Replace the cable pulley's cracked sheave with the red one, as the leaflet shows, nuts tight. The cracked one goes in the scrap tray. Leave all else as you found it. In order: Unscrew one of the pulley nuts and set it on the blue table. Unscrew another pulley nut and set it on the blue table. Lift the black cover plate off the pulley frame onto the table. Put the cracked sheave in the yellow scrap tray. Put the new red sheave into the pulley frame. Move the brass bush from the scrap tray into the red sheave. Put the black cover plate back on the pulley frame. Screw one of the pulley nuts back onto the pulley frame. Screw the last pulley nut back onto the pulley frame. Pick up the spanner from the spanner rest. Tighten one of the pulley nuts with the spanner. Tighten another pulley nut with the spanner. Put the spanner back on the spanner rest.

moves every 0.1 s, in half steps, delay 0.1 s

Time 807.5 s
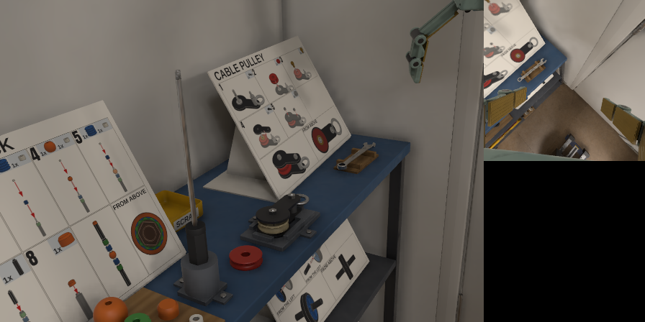C521 R604562511496593535600502506176e611378429

hold
R500504500
R500516500e500516500
R500530500e500530498
R500546498e500544500
R500552502e499550506
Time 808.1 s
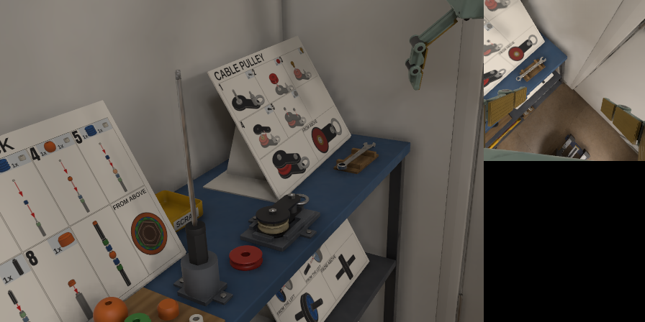C521 R604568511496594535600502506176e611383429

R500558500e499554508
R500552500e499550504
R500548498e500548502
R500546500e500546500
R500546500e500546500
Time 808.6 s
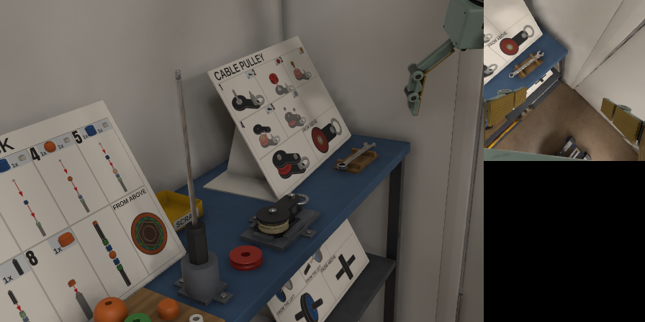C521 R604582511496594535600502506176e611396430

R500544500e500546500
R500544500e500546500
R502542500e501542496
R500528500e501534490
R500512500e501516492
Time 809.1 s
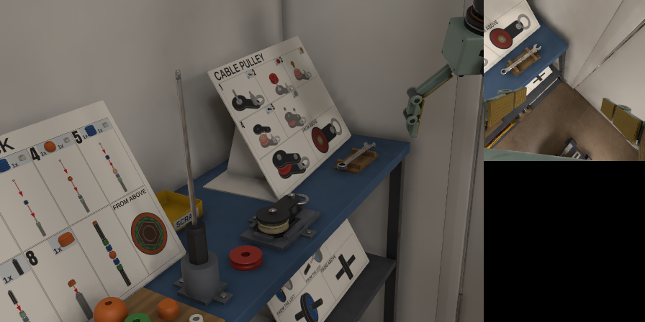C521 R604592511496593535600502506176e611406429

Re501504496
hold
hold
hold
hold
R496500499500498500500
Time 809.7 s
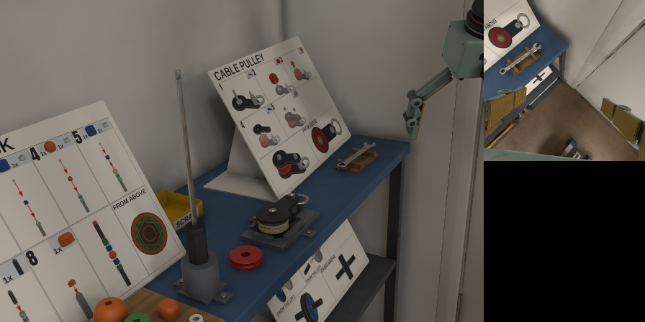C521 R604592511496593536600502506176e611408429

R486498498500496500500
R472496498500490500500
R456494494500484500500
R443492492498478502500
R427490485498474502500
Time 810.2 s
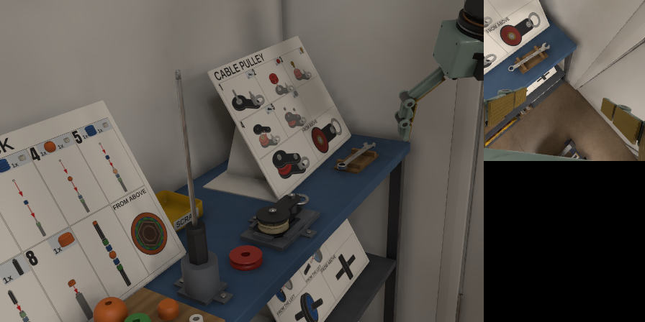C521 R596591510492594535599502516176e608407427

R420490480498470502500
R409488472496466501500
R406486466494460501500
R401486457494456499500
R402486449492456499500
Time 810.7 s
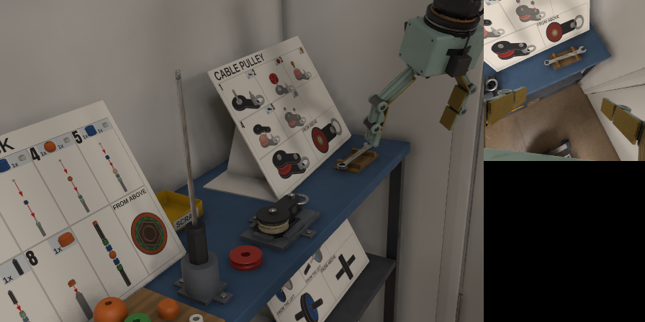C521 R573588502484595528589501546176e599405423

R404486441492454499500
R410486436490452497500
R419486431489452494500
R428486429489454492500
R440488428489454490500
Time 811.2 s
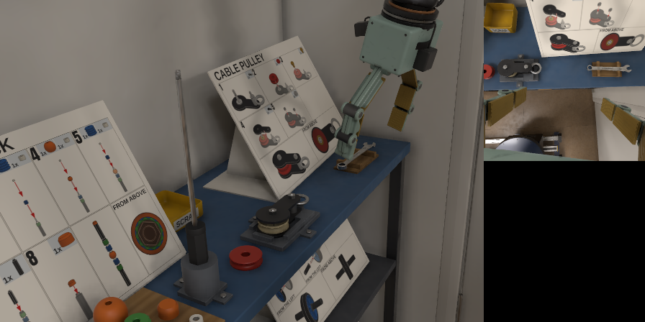C521 R553585487481597516566501575176e590402417

R449488432489456490500
R461488438490458488500
R470486443492462487500
R477488448494464487500
R484490455494468487500
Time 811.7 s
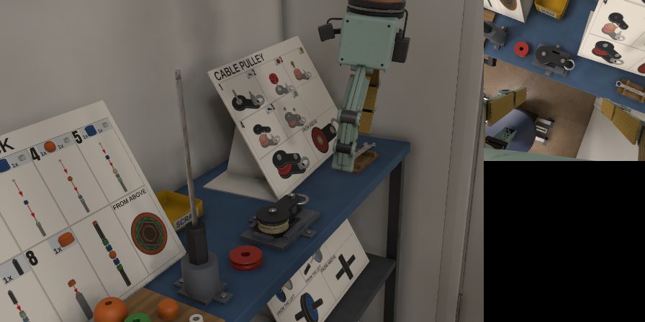C521 R542582471489599505534499594176e580399409

R489490464494472487500
R492490473496478489500
R495490479498482490500
R498494484497486492500
R498496490499490494500
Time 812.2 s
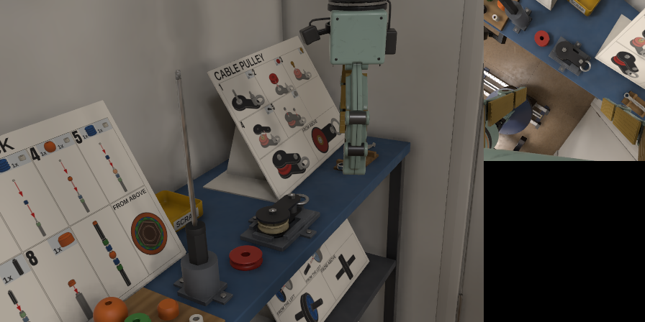C521 R540579462499600501511499599176e574397403

R501498494498496498500
hold
hold
hold
R486506502500500500476
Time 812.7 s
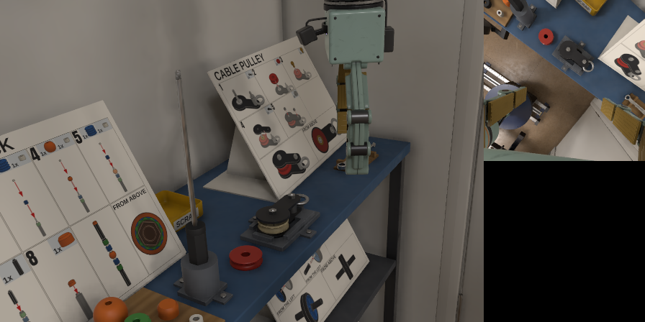C521 R540579461500600500510500600176e574397403

R471510502500500500460
R464514501500500500460
R466510499500498500460
R465512501500500500460
R464512501500500500460
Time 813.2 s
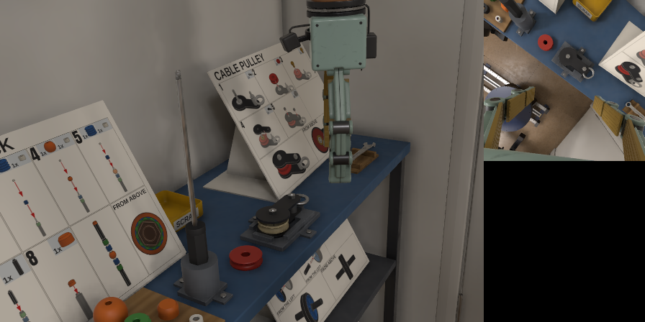C521 R532582462501600500509500600131e568400405

R464512501500500500460
R466512499500500502460
R466514499500500502460
R465514501500500502460
R464512501502500502460
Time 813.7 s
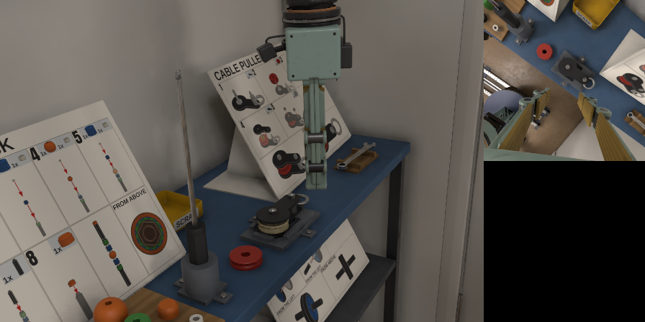C521 R523585462501600499509500600059e561404406

R467516501502500502464
R476528498
R488538500
R496528501
hold
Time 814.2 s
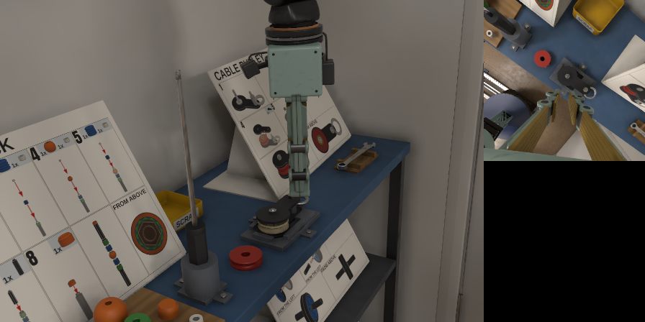C521 R518591462501600500509500600023e557408408

hold
R500500498500500500500
hold
R500500500
R498500502500502500500
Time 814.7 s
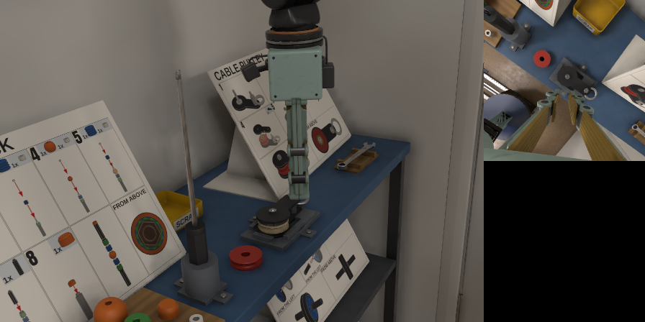C521 R518592462500600500509500600023e556409409

R486504502500518500500
R469512504500536500500
R455518505500554500500
R448522507500560500500
R457524506500550500500
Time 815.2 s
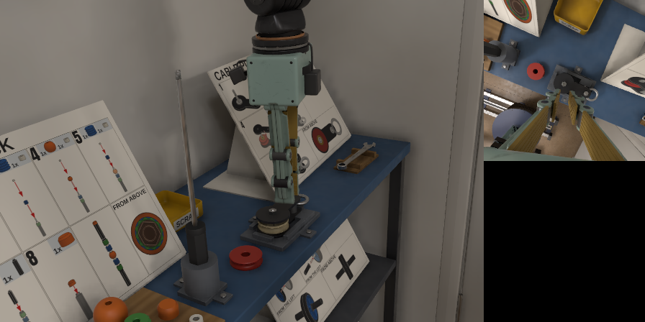C521 R511594462501600500537500593023e552411410

R471526504502534502500
R486528502502516502500
R496528499502506502477
R500520500
R502506500
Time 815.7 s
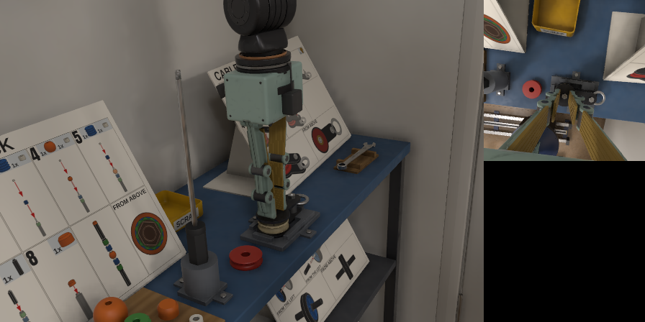C521 R506601463501600500557500582020e546418413

hold
hold
hold
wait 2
R498502500500464500500
R498502500500430500500
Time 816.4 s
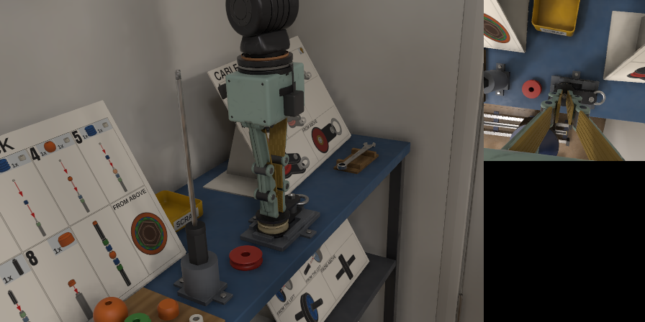C521 R506601463500600500557500582012e546418413

R498502500500414500500
R498502502500414500500
R498502500500414500500
R498502500500414500500
R498502500500412500500
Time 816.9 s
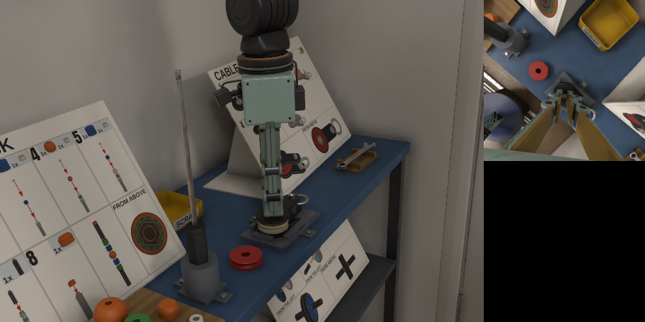C521 R506601463500600500484500599012e546417413

R498502500500412500500
R498502500500414500500
R498502498498414500500
R498502498498412500500
R498502498500412500500
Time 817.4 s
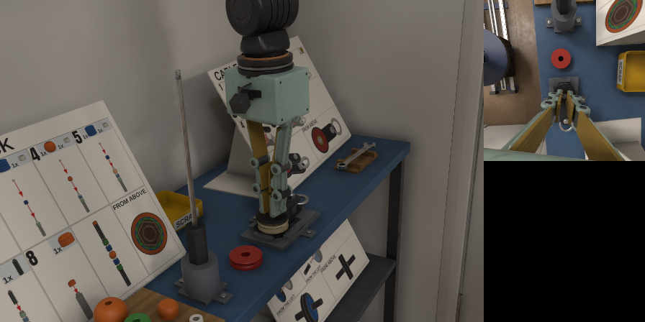C521 R506601463500600500424500565012e546418413

R500502498500414500500
R500502498500414500500
R500502498498414500500
R500502498498414500500
R500502498498412500500
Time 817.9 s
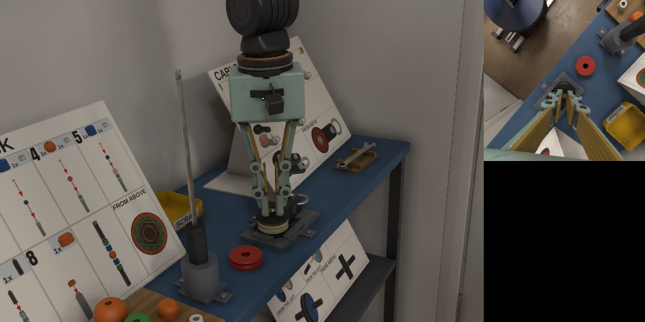C521 R505601463500600500401500487012e546417413

R500502498500412500500
R500502498500414500500
R500502498500414500500
R500502498500414500500
R502502498500412500500
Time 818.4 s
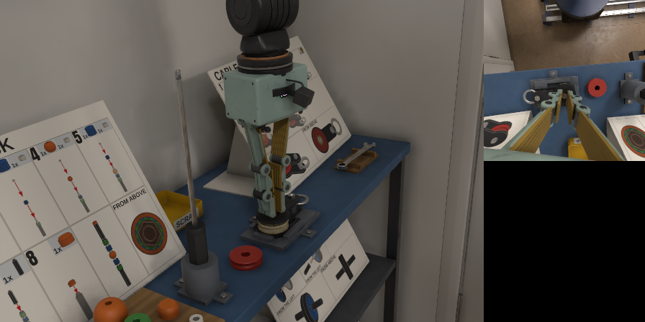C521 R505601463500600500432500427012e546417413

R502502498500414500500
R500502498500414500500
R500502500500414500500
R502502500500412500500
R502502500500412500500
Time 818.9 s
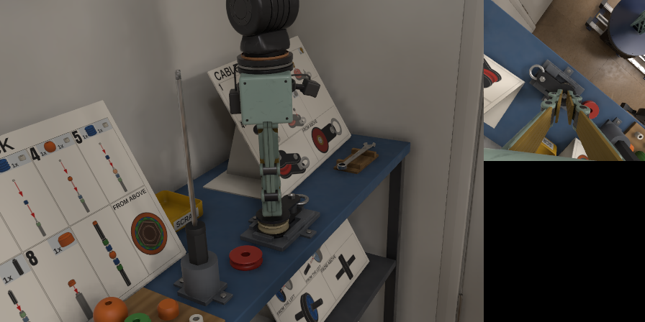C521 R505601463500600500502500400012e546417413

R502502500500414500500
R500502500500414500500
R500502500500414500500
R500502502500414500500
R502502502500412500500
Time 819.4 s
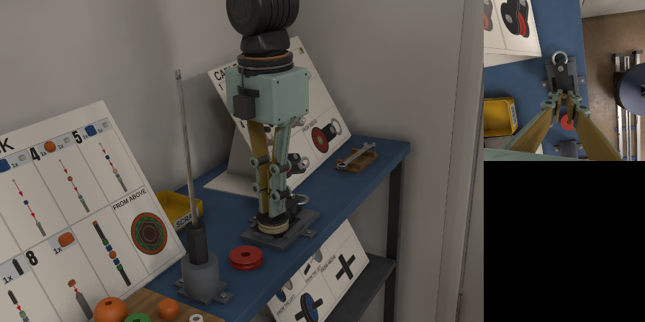C521 R505601463500600500571500430012e546417413

R500502502500412500500
R500502500500414500500
R500502502500414500500
R500502502500414500500
R500502502500414500500
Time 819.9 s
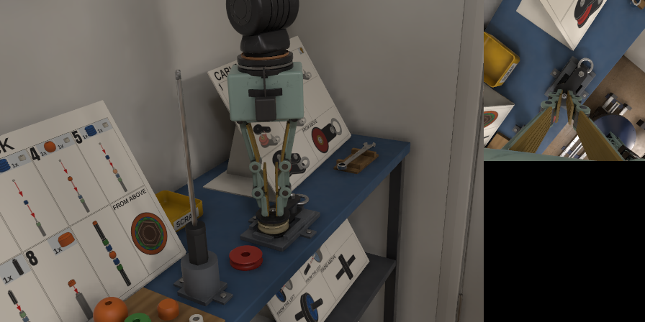C521 R506601463500600500600500507012e546417413

R500502500500430500510
R500502500500460500508
R500502500500484500500
hold
hold
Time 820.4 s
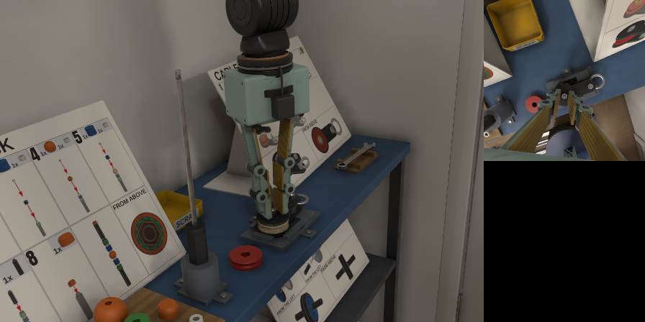C521 R506601463500600500589500546020e546418413

hold
hold
R498500500500534500500
R498500500500566500500
R500500500500584500500
R502500500500584500500
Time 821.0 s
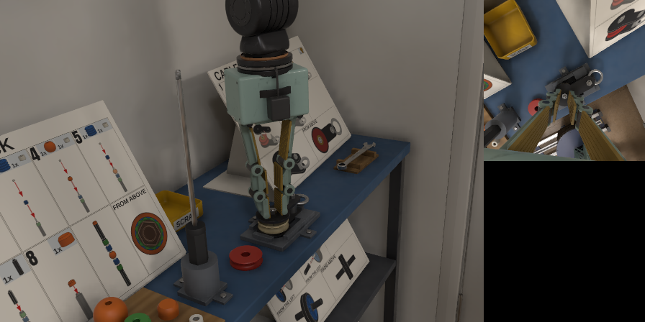C521 R505601463500600500597500526020e546418413

R500500500500584500500
R500500500500584500500
R500500500500584500500
R500500502500584500500
R500500502500584498500
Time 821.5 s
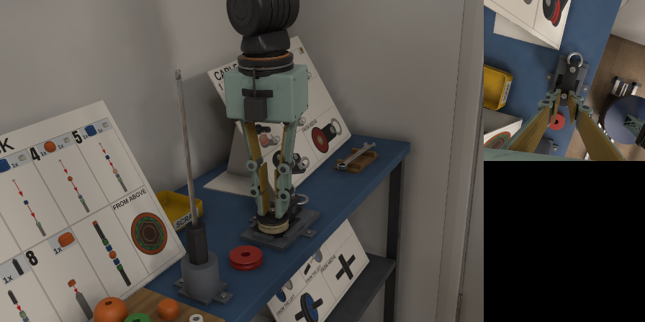C521 R506601463500600499588500452020e546418414

R500500500500584498500
R500500498500584500500
R500500500502584500500
R500500500500584500500
R498500500500584500500
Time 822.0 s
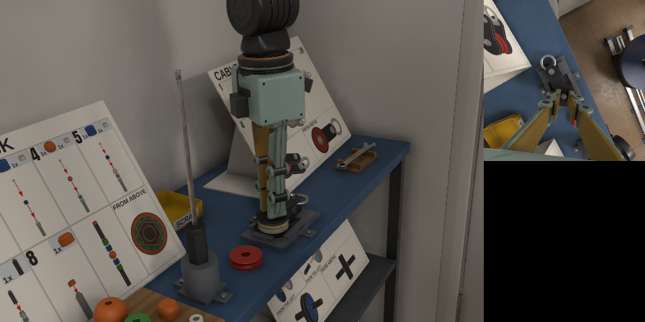C521 R506601463500600500523500403020e546417413

R500500500500584500500
R500500500500584500500
R500500500500584500500
R500500500500584500500
R500500500500582500500
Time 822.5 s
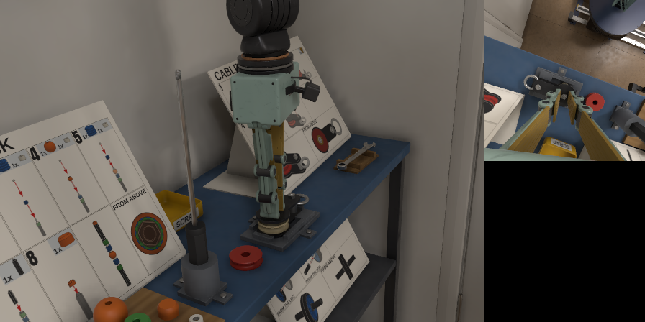C521 R506601463500600500450500413020e546417413

R500500500500582500500
R500500500500584500500
R500500500500584500500
R500500500500584500500
R500500500500584500500
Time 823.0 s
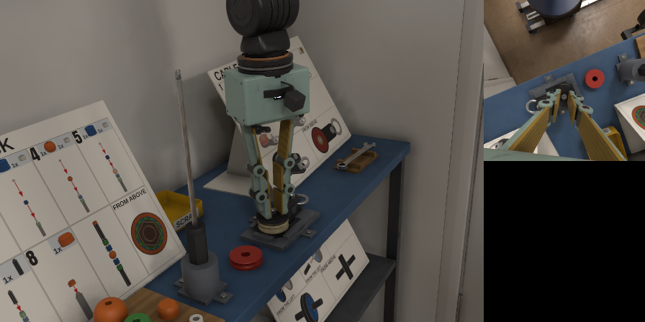C521 R506601463500600500404500471020e546417413

R500500500500584500500
R500500500500584500500
R500500500500584500500
R500500500500584500500
R500500500500584500500
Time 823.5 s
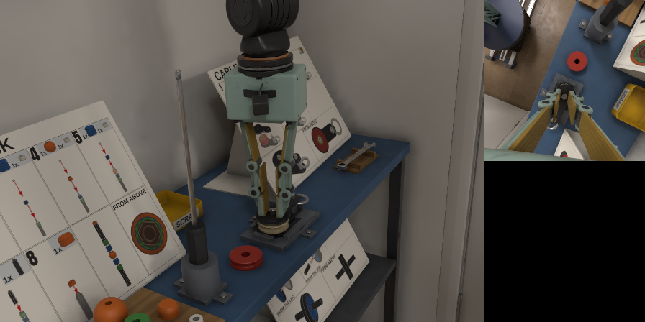C521 R506601463500600500407500538020e546417413

R500500500500584500500
R500500500500582500500
R500500500500582500500
R500500500500584500500
R500500500500586500500
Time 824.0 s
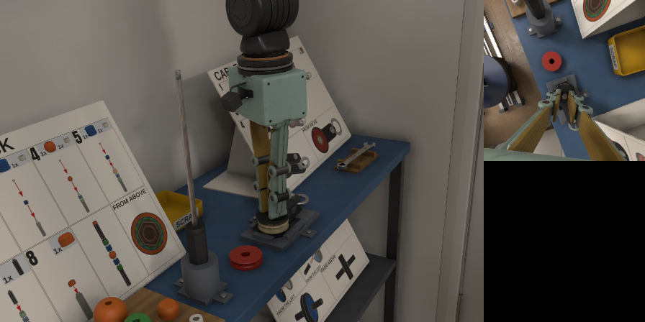C521 R506601463500600500465500594020e546418413

R500500500500570500480
R500500500500540500500
R500500500500516500500
hold
hold
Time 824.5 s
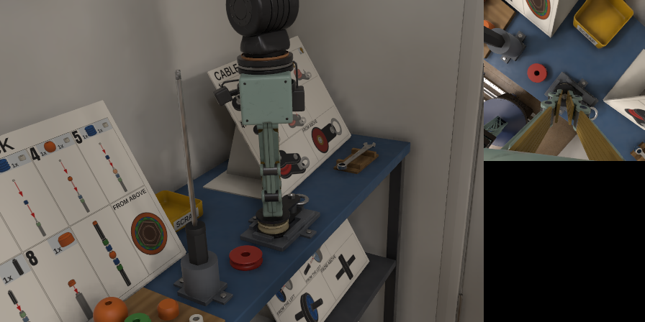C521 R506601463500600500507500600012e546418413

hold
hold
R500500500500466500500
R500500500500432500500
R500500500500416500500
R500500500500416500500
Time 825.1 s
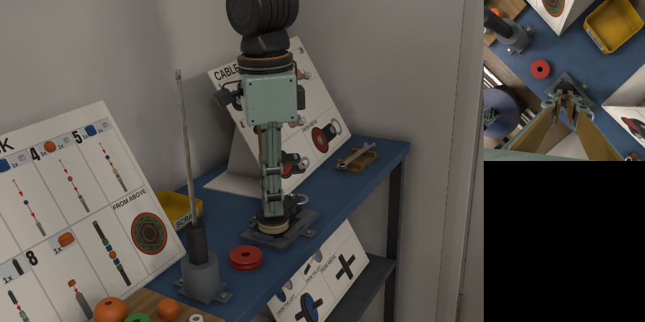C521 R506601463500600500477500597012e546418413

R500500500500416500500
R500500500500416500500
R500500500500416500500
R500500500500418500500
R500500500500418500500
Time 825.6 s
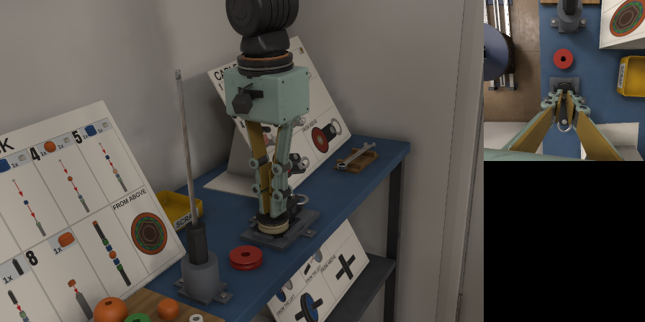C521 R506601463500600500420500561012e546417413

R500500500500416500500
R500500500500416500500
R500500500500416500500
R500500500500416500500
R500500500500416500500
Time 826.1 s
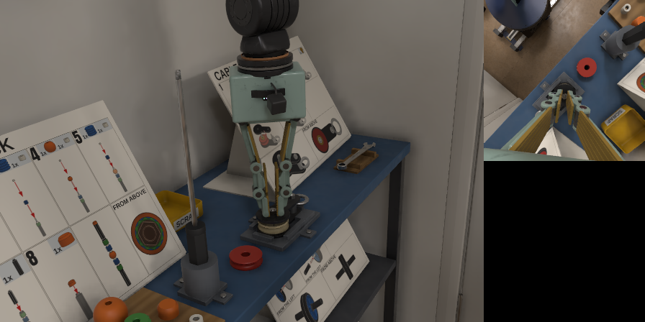C521 R506601463500600500402500482012e546417413

R500500500500416500500
R500500500500416500500
R500500500500418500500
R500500500500418500500
R500500500500416500500
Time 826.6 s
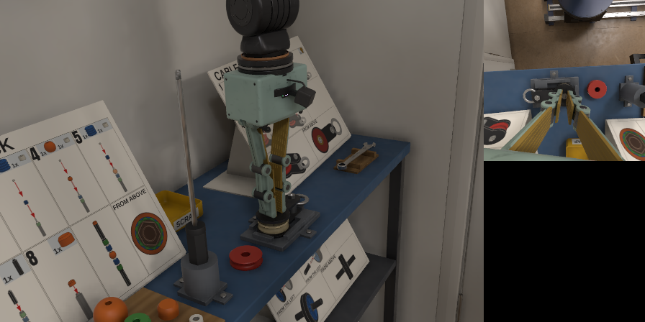C521 R506601463500600500435500424012e546417413

R500500500500416500500
R500500500500416500500
R500500500500416500500
R500500500500416500500
R500500500500416500500
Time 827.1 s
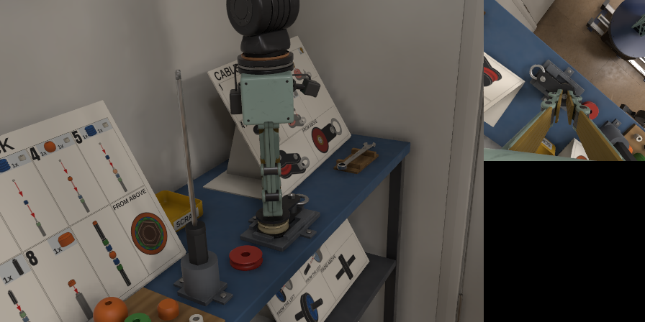C521 R506601463500600500504500400012e546417413

R500500500500416500500
R500500500500418500500
R500500500500418500500
R500500500500416500500
R500500500500416500500
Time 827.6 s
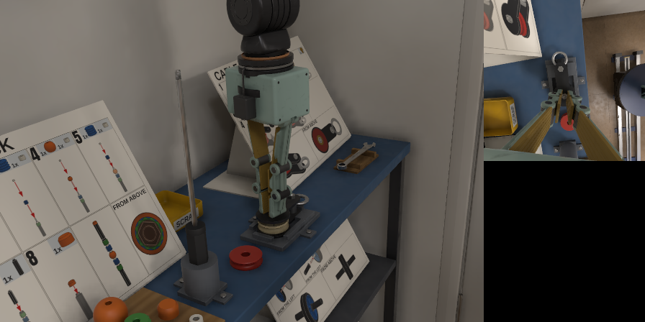C521 R506601463500600500571500430012e546417413

R500500500500416500500
R500500500500416500500
R500500500500416500500
R500500500500416500500
R500500500500414500500
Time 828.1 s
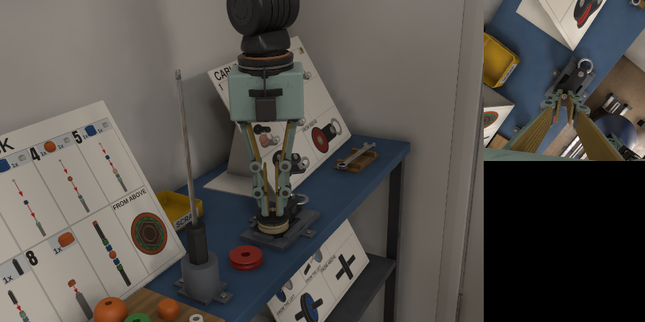C521 R506601463500600500600500498012e546417413

R500500500500430500510
R500500500500460500508
R500500500500484500500
hold
hold
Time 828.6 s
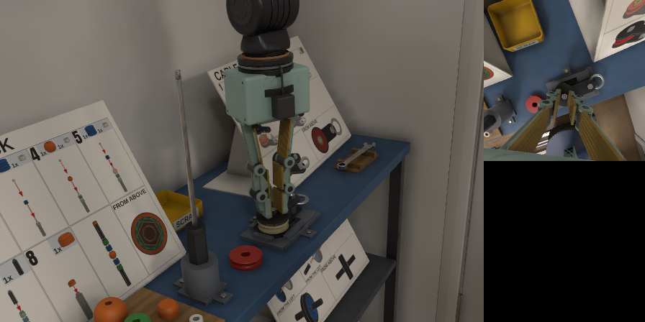C521 R506601463500600500588500547020e546417413

hold
hold
R500500500500534500500
R500500500500568500500
R500500500500586500500
R500500500500586500500
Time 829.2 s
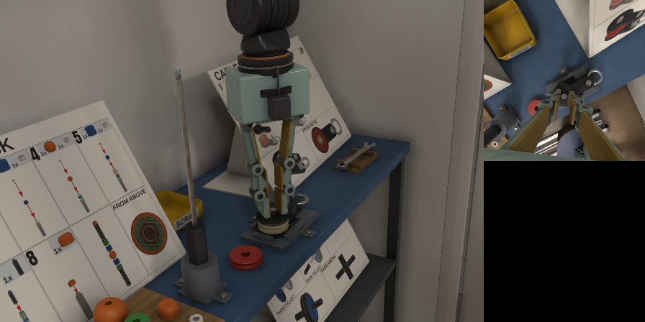C521 R506601463500600500598500517020e546417413

R500500500500586500500
R500500500500586500500
R500500500500584500500
R500500500500584498500
R500500500500584498500
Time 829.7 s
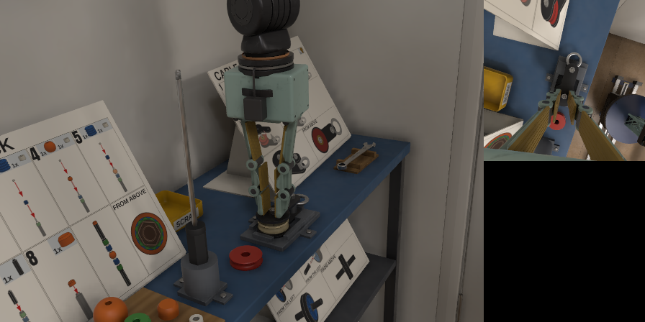C521 R506601463500600500587500450020e547417413

R498500500500584500500
R500500500500584500500
R500500500500586500500
R500500500500586500500
R500500500500584500500
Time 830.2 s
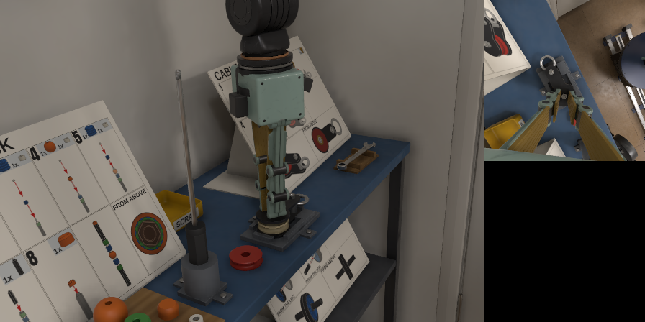C521 R506601463500600500528500404020e546417413

R500500500500584500500
R500500500500584500500
R500500500500584500500
R500500500500584500500
R500500500500586500500
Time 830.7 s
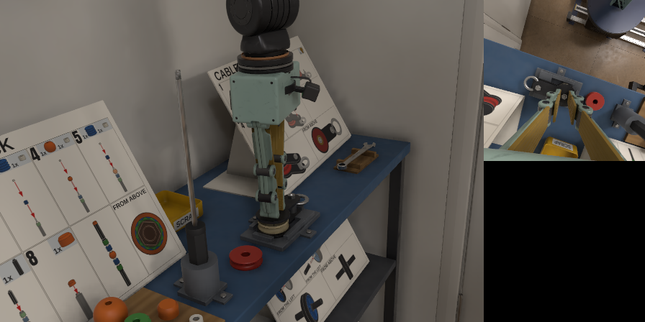C521 R506601463500600500454500411020e546417413

R500500500500586500500
R500500500500584500500
R500500500500584500500
R500500500500584500500
R500500500500584500500
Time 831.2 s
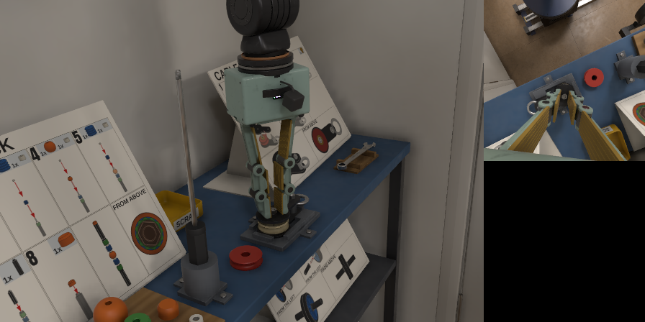C521 R506601463500600500403500475020e546417413

R500500500500586500500
R500500500500586500500
R500500500500584500500
R500500500500584500500
R500500500500584500500
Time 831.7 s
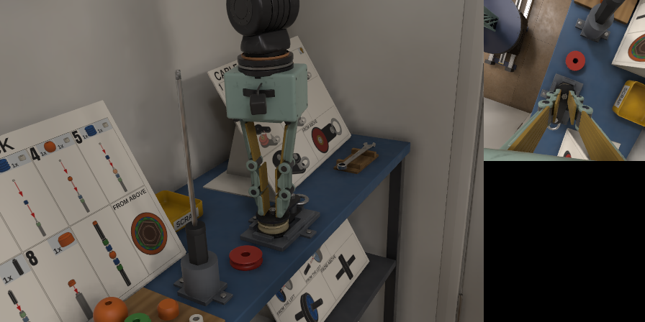C521 R506601463500600500413500549020e546417413

R500500500500584500500
R500500500500584500500
R500500500500586500500
R498500500500586500500
R498500500500584500500
